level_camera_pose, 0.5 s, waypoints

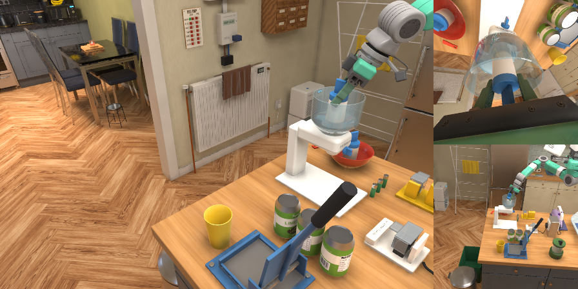R 312 319 755, -45 88 18, -37 0 -93, 47. Base. Camera 640, -3 51 86, 100 5 0
R578580439455588518463500407047 B500500500

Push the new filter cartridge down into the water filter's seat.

R578583439455588518463500407037
